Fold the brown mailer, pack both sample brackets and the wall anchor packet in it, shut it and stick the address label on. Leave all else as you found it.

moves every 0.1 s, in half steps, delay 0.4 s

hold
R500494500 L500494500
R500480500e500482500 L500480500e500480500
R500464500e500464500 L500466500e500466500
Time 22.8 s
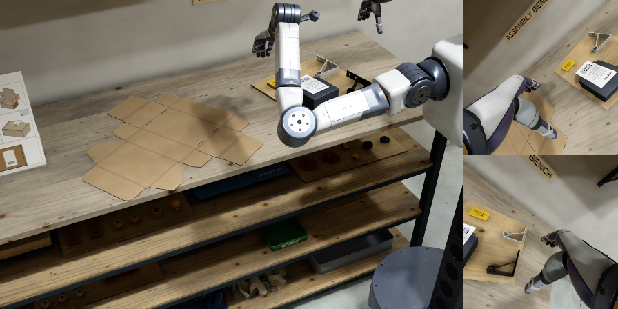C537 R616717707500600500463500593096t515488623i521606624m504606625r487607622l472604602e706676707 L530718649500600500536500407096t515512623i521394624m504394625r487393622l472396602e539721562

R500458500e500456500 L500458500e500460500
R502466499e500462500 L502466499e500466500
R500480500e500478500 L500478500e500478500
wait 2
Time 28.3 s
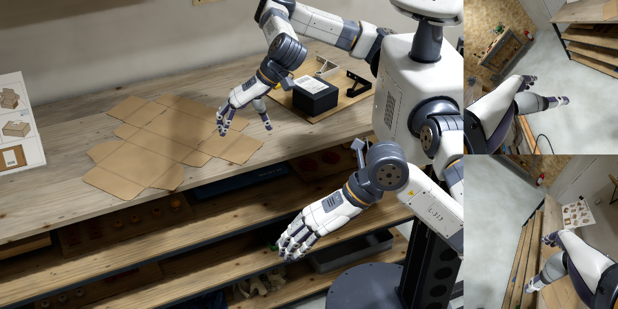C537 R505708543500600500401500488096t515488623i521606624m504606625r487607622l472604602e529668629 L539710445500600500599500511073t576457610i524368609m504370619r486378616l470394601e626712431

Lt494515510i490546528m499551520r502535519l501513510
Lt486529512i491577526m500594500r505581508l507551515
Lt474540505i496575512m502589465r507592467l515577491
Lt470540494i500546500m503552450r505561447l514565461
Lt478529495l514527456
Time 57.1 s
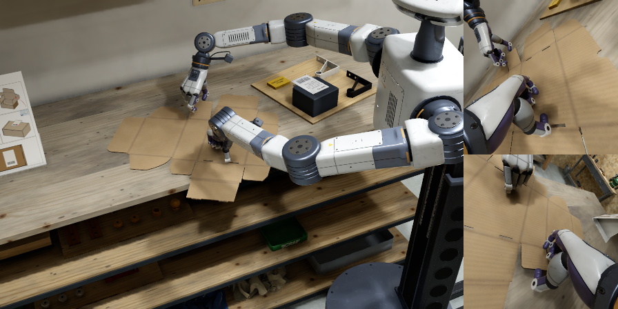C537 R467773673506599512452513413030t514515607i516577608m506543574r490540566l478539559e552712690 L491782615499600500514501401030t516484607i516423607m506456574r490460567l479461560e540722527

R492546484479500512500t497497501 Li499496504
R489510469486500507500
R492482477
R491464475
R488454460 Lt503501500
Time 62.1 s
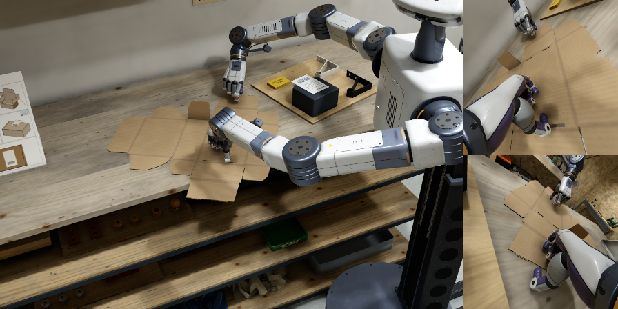C537 R502782697497599488480488403029t516516607i516577608m506543574r490540566l478539559e576713705 L491782615499600501514501401029t515484607i516422607m506456574r490460567l479461560e540722527

R493512497
R493508497
R493502497499498498500
R493494497503500498500t501501500 Li498492503
R494486494509500499500
R493478490517500496500
R492472484523500494500t501502499
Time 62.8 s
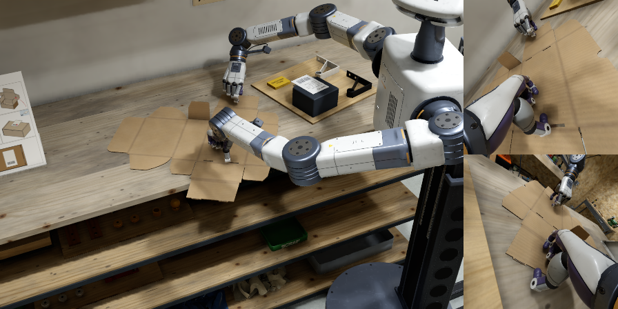C537 R501782695497599489480488403030t516515607i516577608m506543574r490540566l478539559e576712705 L491782615499600501515501401029t515484607i516422607m506456574r490460567l479461560e540722527

R489468476529500493500
R488468467532500493500t501503498 Lt499502501
R487470458535500491500t501504498 Li498491503
R487474451537500490500
R487482444538500492500
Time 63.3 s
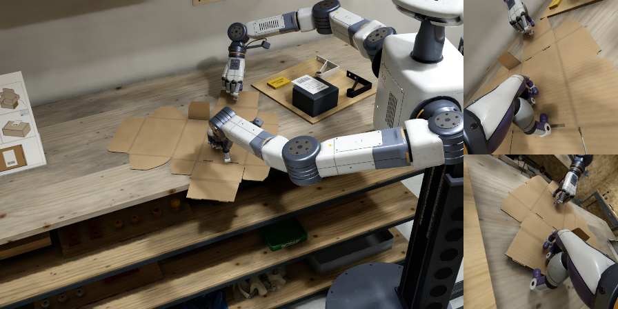C537 R501776694500600503480503402031t516514608i516577608m506543574r490540566l478539559e578709706 L491782615499600501514501401030t515484607i516422607m506456574r490460567l479461560e540722526

R487488451532500493500t500505497
R494486494503498498500t500506497
R501476538475498502500
R503452555461500507500t500501499
R501438540461502507500t500497501
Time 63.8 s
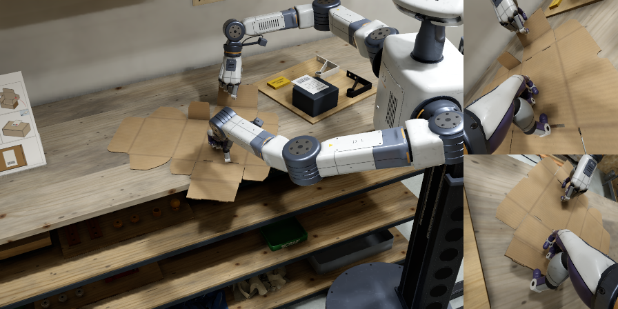C537 R500767686506593535481536409031t516514608i516577608m506543574r490540566l478539559e577706706 L491782615499600501515501401030t515484607i516422607m506456574r490460567l479461560e540722527

R495458518476500504500 Li498493504
Rt500497501
hold
hold
hold
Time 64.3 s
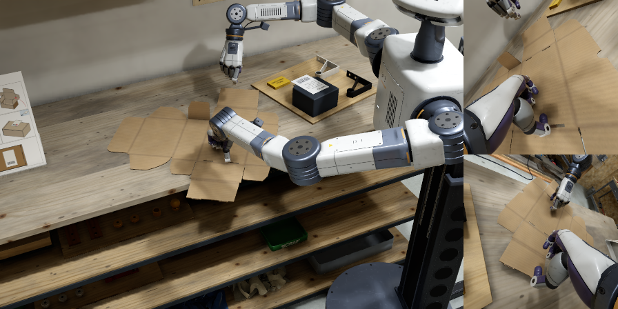C537 R501756692502599515480515403027t516518606i516577608m506543574r490540566l478539559e580704707 L491782615499600501515501401030t515484607i516421607m506456574r490460567l479461560e540722526

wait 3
R494508502
Lt500501501
hold
R493506504
hold
R492506503 L498534497
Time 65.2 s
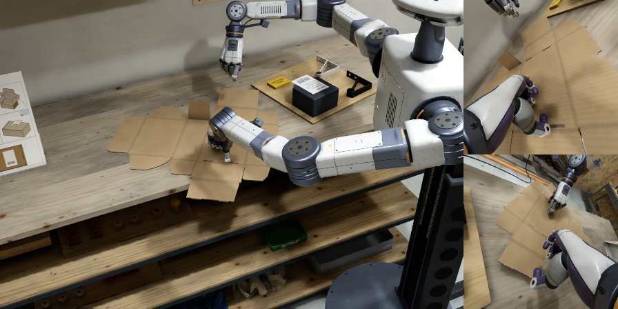C537 R501755691502599514481514403029t516516607i516577608m506543574r490540566l478539559e580704707 L491782615499600501515501401030t515484607i516422607m506456574r490460567l479461560e540722527

R489506498 L497534495 B500500498
R487506494 L496534491496498498500i499494503 B500500496
R483504492500498500500 L496534486 B500500494
R481504489500496500500 L493534483498496497500 B500500492
R477506484499496498500 L493534478498496497500 B500500490
R475506481499494498500 L492534474497496499500 B500500488
R470506477500494500500e472502490 L490534471497496499500 B500500486
R469506475500494500500e469496489 L491534468498494497500 B500500485
